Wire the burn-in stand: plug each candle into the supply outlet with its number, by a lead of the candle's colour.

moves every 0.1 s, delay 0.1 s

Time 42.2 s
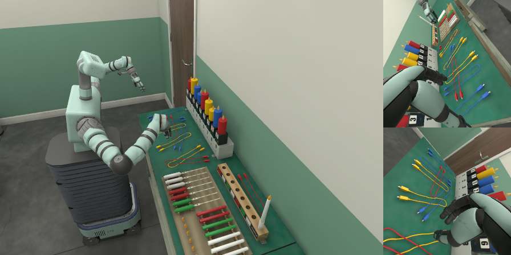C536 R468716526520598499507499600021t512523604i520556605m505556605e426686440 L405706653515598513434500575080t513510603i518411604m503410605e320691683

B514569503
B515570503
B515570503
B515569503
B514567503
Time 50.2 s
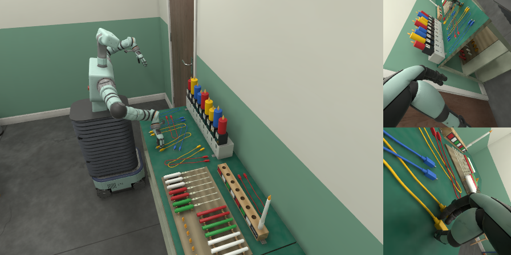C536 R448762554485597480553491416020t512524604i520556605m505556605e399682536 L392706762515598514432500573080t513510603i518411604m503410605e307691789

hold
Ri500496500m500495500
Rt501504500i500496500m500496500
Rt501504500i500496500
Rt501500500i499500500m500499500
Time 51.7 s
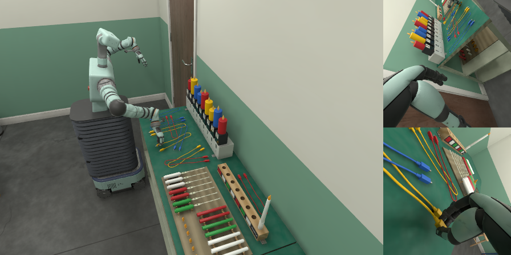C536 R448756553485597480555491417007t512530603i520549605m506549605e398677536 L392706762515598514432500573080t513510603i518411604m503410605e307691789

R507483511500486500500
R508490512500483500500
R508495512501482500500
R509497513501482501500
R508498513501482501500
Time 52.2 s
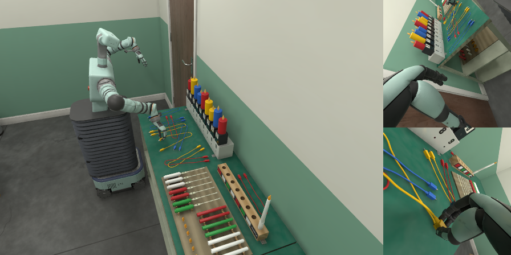C536 R453750560491597477577492436007t512529604i520549605m505549605e397669537 L392706762515598514432500573080t513510603i518411604m503410605e307691789

R508498513501482500500
R508498513501482500500
R509498513500482500500
R509498513500482500500
R508498513501482500500
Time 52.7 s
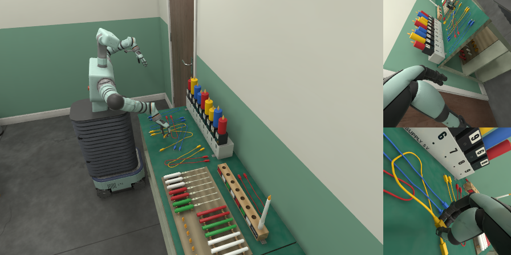C536 R458750567499597475594493466007t512529604i520549605m505549605e397668537 L392706762515598514432500573080t513510603i518411604m503410605e307691789

R508498512501482500500t502516494i499492497m499491495
R508498512501482500500t501514495i499494498m499492496
R508498512501482501500t502515495i499493498
R508498513500482501500t502517493i498492497m500491496
R509498513500483500500t501514495i499494498m500493497
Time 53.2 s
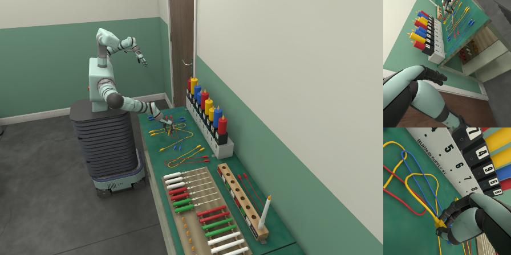C536 R464749574506597477600494500007t512529604i520549605m505549605e396666537 L392706762515598514432500573080t513510603i518411604m503410605e307691789

R509498512501483500500
R508497513501482500500
R508497513500482500500
R508498512500482501500
R509498512500482501500
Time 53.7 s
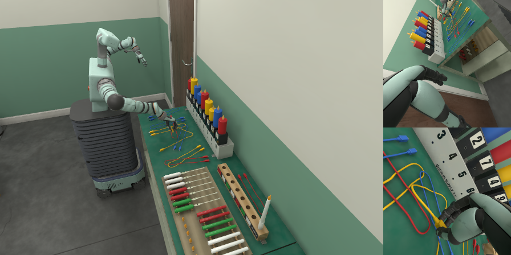C536 R469749582512597480594495533007t512529604i520549605m505549605e397668537 L392706762515598514432500573080t513510603i518411604m503410605e307691789

R509498512500482500500
R508498512500482500500
R508498512500482500500
R508498513500482500500
R508498512500482500500
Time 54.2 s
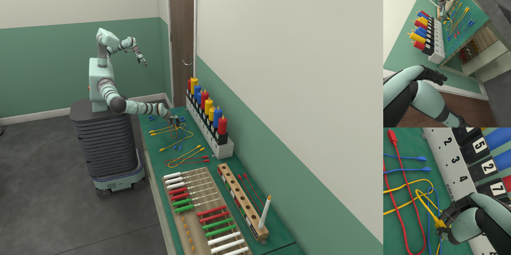C536 R475748589517597485578496563007t512529604i520549605m505549605e399673537 L392706762515598514432500573080t513510603i518411604m503410605e307691789

R509498512499482500500
R509498513499481500500t502515494i498493497m499492496
R509497513500481500500t502517493i498492497m499491495
R508498512500482500500t502520492i498491496m499490495
R508498512499482500500t502521492m500489495
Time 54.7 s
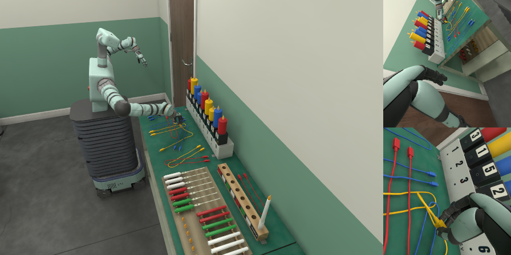C536 R480748596521597491551497586007t512529604i519549605m505548605e404680539 L392706762515598514432500573080t513510603i518411604m503410605e307691789

R508497512499482500500i499490496
R508498512499482500500
R509498512500482500500
R509498513500482500500t502519492i498492497m498490495
R509498513499482500500t502518493
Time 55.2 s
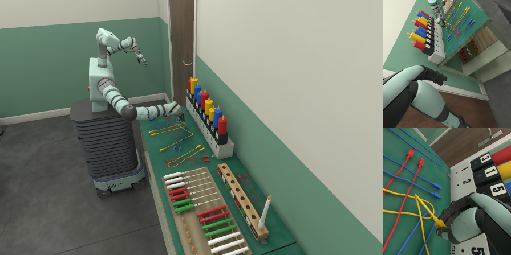C536 R486748604522597498516498599007t512530604i520548604m506549605e413693545 L392706762515598514432500573080t513510603i518411604m503410605e307691789

R509497512499482500500t502517493i498493497
R509497512499482500500m500491495
R508498513499482499500
R509499512499483499500t502519492i498491497m500490495
R510500511499485500500t503520492m499489495
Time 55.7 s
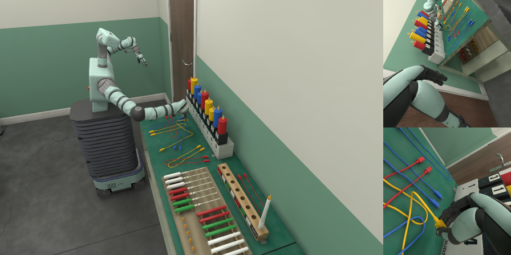C536 R491747611522597504484499599007t512529604i520549604m506549605e421699553 L392706762515598514432500573080t513510603i518411604m503410605e307691789

R510505511499488500500
R511511509500492500500
R510513506500496500500
R507511503t502519493m499490495
R503506501t502515494i499493497m499491496
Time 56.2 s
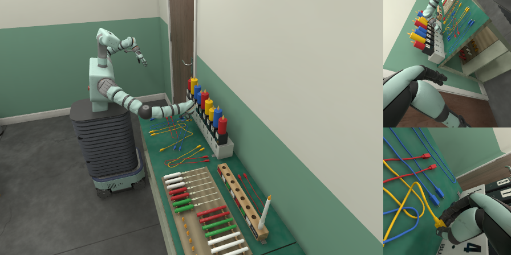C536 R497753615521598507468500595007t512530604i519549605m506549605e430704566 L392706762515598514432500573080t513510603i518411604m503410605e306691789

R501501500t501511496i500495498m499493497
R499499500500500499500
hold
Rt502514495
R500499500i499494498m499492496
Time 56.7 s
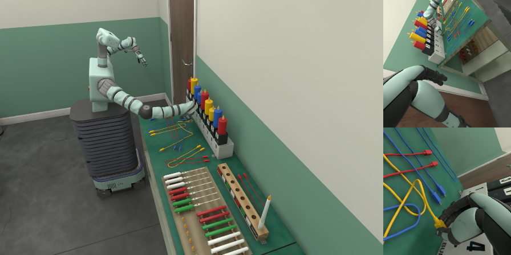C536 R498754616522597507468500595007t512529604i520549605m506549605e430705568 L392706762515598514432500573080t513510603i518411604m503410605e306691789

R504499501501500499500
R507499503501500497500
R509499504501501496500
R509498504501501497500
R507498503
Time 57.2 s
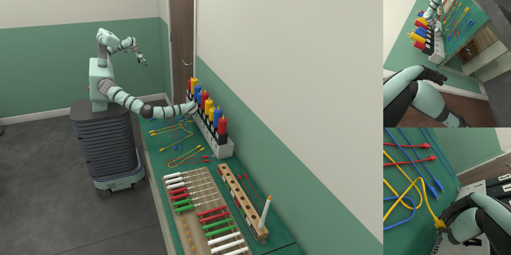C536 R502754617525596508469500595007t512529604i520549605m505549605e431705570 L392706762515598514432500573080t513510603i518411604m503410605e306691789

R505498502500500499500
R503498502
R503499501
R503499500500498500500
R504498499500496500500t501517494i498493497m500492496
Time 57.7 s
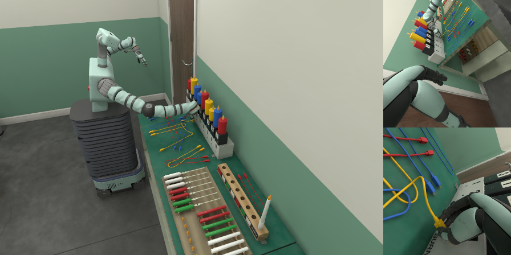C536 R504754618526596509468500595007t513529604i520549605m505549605e433705574 L392706762515598514432500573080t513510603i518411604m503410605e307691789

R503499500t501519493i498492497m500491496
R501500500500499500500t500521491i498490496m499489495
R501499500
Rt499520492
R501499500500500499500t500524489i498487495m499487493
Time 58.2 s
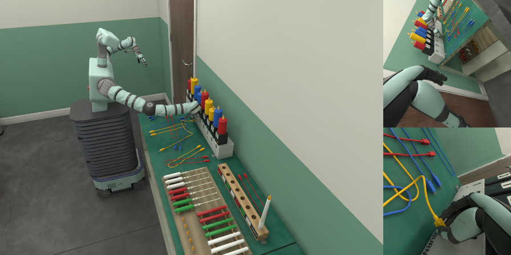C536 R505754618525596510465500594007t514530604i520549605m505549605e435705577 L392706762515598514432500573080t513510603i518411604m503410605e307691789

R500499500t503535478i496481490m499481488
R499498500t503537477i496480490m499480488
R499498501t503538476i495479490m499479488
R501498501
R504498501500497500500
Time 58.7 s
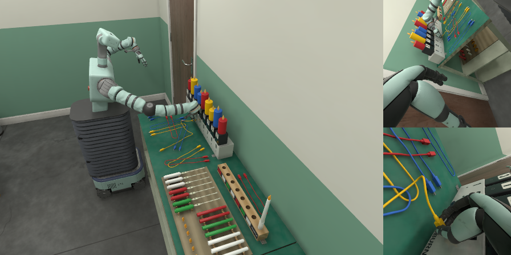C536 R505754618526596510464500593005t514531604i520549605m505548605e434705576 L392706762515598514432500573080t513510603i518411604m503410605e307691789

R505498501500494500500
R506499501501494499500i496478489m498479487
R507500501501496498500
R507500501501497498500
R506499502501498498500t504538474i495479489
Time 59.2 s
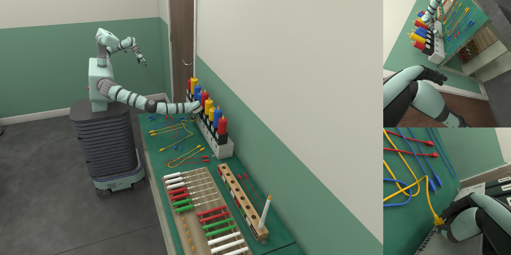C536 R507754619527596513457500590005t515531603i521549605m506548605e437704583 L392706762515598514432500573080t513510603i518411604m503410605e307691789

hold
hold
hold
R500499499
R497498498
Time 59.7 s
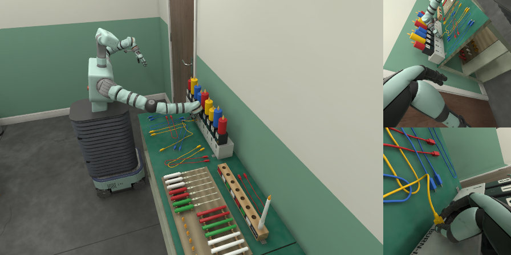C536 R507754619529595514456500590005t517532603i522550605m506549605e437704584 L392706762515598514432500573080t513510603i518411604m503410605e307691789

R497499498
hold
hold
hold
Rt503535478i495480491m498480488
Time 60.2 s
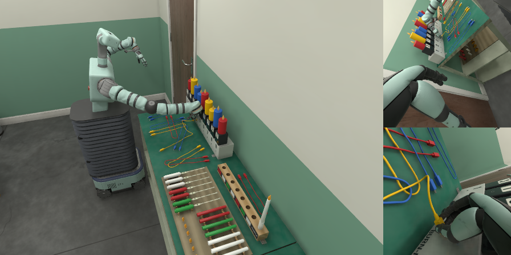C536 R507754619528595514456500590005t516532603i521550605m506548605e437704582 L392706762515598514432500573080t513510603i518411604m503410605e307691789

Rt502530484i496483493m498483491
Rt501516494i498491497m499491496
R498498499t501500500i500499500m501500500
Rt500499500i499501500m501501500
Ri500502499m501501499
Rt500499499i500502499m500501499
Rt500498499i500502499m500502499
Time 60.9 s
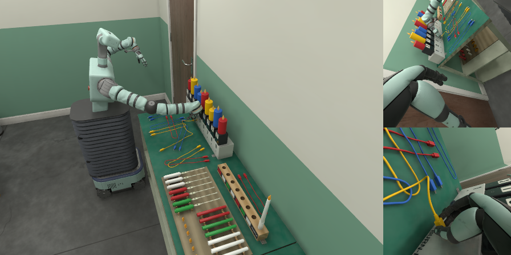C536 R507754618527595514456500590010t515529604i521553605m506551606e437704581 L392706762515598514432500573080t513510603i518411604m503410605e306691789

Rt499494500i500505500m500505500
Rt498495501i499504501m499505500
Ri499502501m499503500
Ri499499500m499500500
R498497499t499499501i499499500m500501500
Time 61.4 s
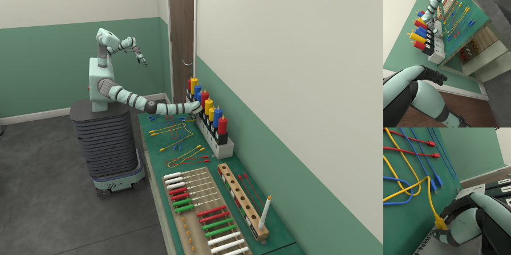C536 R507754618527595514456500590021t514524604i521557606m505556605e437704581 L392706762515598514432500573080t513510603i518411604m503410605e306691789

R497494499t499499500m500501500
R493488498e498495489
R486482498500500501500e494493479
R477482504501500502500m500499500
R469486512502501503500
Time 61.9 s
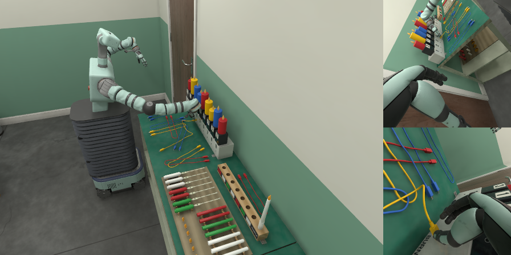C536 R503748618527595513456500590022t513523604i520556606m505557605e435702575 L392706762515598514432500573080t513510603i518411604m503410605e307691789

R463492521503502505500
R460497527504501506500
R463502527504501506500
R470506524503501506500
R480509517502501504500
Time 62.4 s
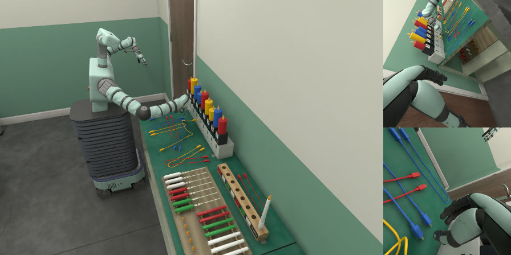C536 R483747631519597517458492591021t513522604i520556606m505556605e428704563 L392706762515598514432500573080t513510603i518411604m503410605e307691789

R491509509
R497506504501500501500
hold
R499499500
hold
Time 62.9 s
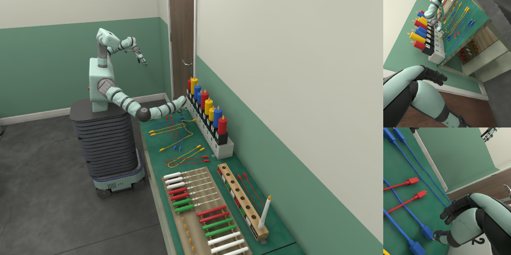C536 R480751635516597519459489591021t513522604i520556606m505556605e427707563 L392706762515598514432500573080t513510603i518411604m503410605e307691789

hold
R500506500
R501514502500501499500
R501521503
R501524503499501499500
R501518503
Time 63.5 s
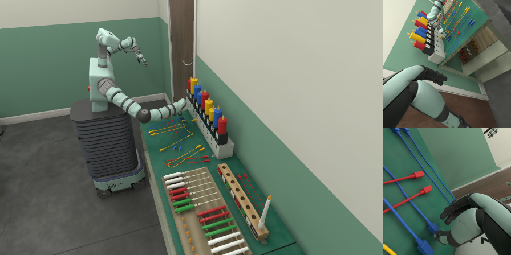C536 R480758636517597518460490591021t513522604i520556606m505556605e426710565 L392706762515598514432500573080t513510603i518411604m503410605e307691789

R501510502
R500504501
Rt500502501i500496500m500497500
Rt500504501i500494500m500495500
Ri500494500m500495500
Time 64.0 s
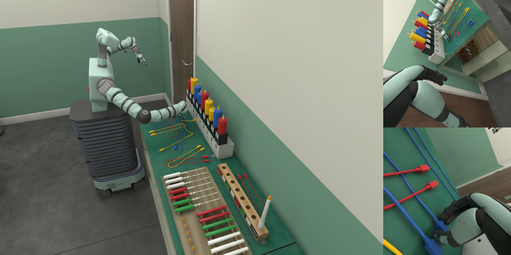C536 R481762636518597517461491592020t512523605i520555606m505554605e427713567 L392706762515598514432500573080t513510603i518411604m503410605e307691789

Rt500506500i500495500m500495500
Rt500505498i500498499m500498499
Rt501513496i499494498m500495498
Rt503520493i499491497m499492496
R499498500t504524491i498488496m499489495
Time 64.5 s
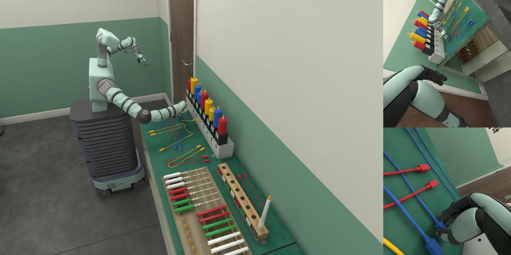C536 R481762636518597517461491592009t511528604i520548605m505549605e427713567 L392706762515598514432500573080t513510603i518411604m503410605e307691789

R499494500t504523491
R499485500i498489495e502490498
R499476502500501500500t503516495i498492497m500493497
R499472510498503499500t502513495i499493497m500494497
R500473518496503499500t502512496i499494498m500495498
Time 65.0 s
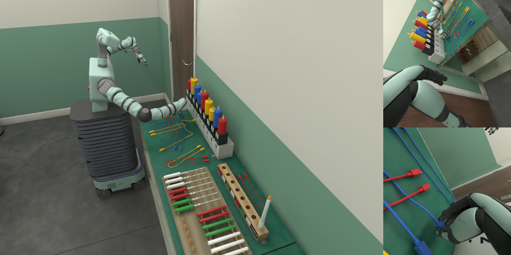C536 R481756638518597516462492592007t512529604i520548605m505548605e427709566 L392706762515598514432500573080t513510603i518411604m503410605e306691789

R502481523495504499500t502510497i499495498
R504491524496504498500m500496498
R506502518497503499500t502510497
R508510510
R507510505
